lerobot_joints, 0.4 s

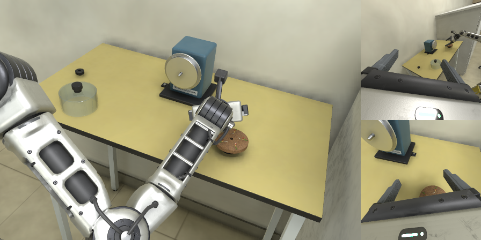R joints -37 40 58 107 73 -53 141, 341 -597 938, 83 -14 -55, 1 -97 26, 110. L joints 32 31 27 132 -74 87 -34, 347 189 1221, 40 -91 -7, -84 -33 -43, 110. Torso joints 405. Camera -350 -518 1436, 79 3 -61, 9 -99 7
{"right_j1.pos": -37.3, "right_j2.pos": 40.2, "right_j3.pos": 58.1, "right_j4.pos": 107.1, "right_j5.pos": 73.2, "right_j6.pos": -52.5, "right_j7.pos": 141.1, "right_grip.pos": 100, "left_j1.pos": 31.8, "left_j2.pos": 30.7, "left_j3.pos": 26.5, "left_j4.pos": 131.7, "left_j5.pos": -74.3, "left_j6.pos": 87.1, "left_j7.pos": -34.0, "left_grip.pos": 100, "t1.pos": 405.2}

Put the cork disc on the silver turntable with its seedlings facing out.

{"right_j1.pos": -39.2, "right_j2.pos": 44.3, "right_j3.pos": 62.0, "right_j4.pos": 102.0, "right_j5.pos": 73.2, "right_j6.pos": -62.6, "right_j7.pos": 154.6, "right_grip.pos": 100, "left_j1.pos": 31.8, "left_j2.pos": 30.7, "left_j3.pos": 26.5, "left_j4.pos": 131.6, "left_j5.pos": -74.3, "left_j6.pos": 87.1, "left_j7.pos": -34.0, "left_grip.pos": 100, "t1.pos": 405.2}
